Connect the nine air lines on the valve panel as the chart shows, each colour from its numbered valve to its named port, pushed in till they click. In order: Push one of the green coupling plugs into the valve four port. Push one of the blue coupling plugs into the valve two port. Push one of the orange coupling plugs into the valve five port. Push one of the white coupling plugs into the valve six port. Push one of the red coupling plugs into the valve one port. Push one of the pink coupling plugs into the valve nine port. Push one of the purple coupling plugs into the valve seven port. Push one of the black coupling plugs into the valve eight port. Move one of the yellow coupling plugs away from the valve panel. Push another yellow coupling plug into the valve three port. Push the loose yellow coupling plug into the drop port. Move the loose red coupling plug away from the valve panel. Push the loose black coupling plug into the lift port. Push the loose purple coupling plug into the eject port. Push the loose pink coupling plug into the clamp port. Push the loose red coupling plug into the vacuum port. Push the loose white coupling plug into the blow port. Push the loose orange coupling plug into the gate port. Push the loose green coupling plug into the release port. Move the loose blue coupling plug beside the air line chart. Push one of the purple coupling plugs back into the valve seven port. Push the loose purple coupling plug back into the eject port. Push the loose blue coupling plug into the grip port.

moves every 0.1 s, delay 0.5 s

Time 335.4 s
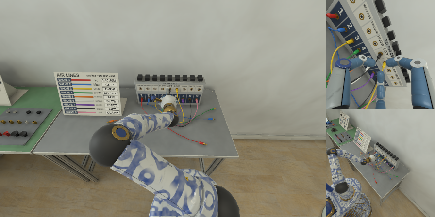C548 R507635402496529596580444521027t500479633i519511633m481511633e471571288 E500548

R469512480482474489500e544470515
R469512481483473491500e537479519
R470512481484472493500e524491520
R470513481485472494500e508502520
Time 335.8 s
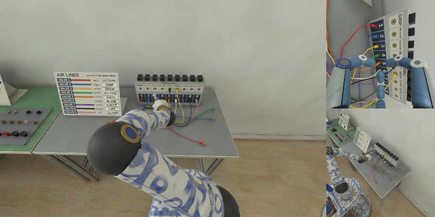C548 R492641390479553582554436555027t500479633i518511633m481511633e479559280 E500548

R470514481485471495500e496510520
R470515481486470496500e489517521
R470517480487470498500
R468518479490469500500
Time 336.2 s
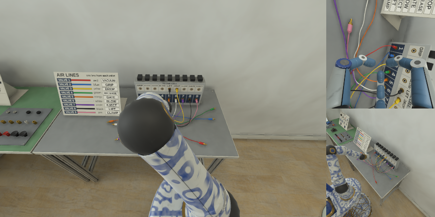C548 R478648381463574556520447582027t500479633i518511633m481511633e494547285 E500548

R466519478492469501500
R467520479494470502500
R470522481495472503500
R478523486497480503500
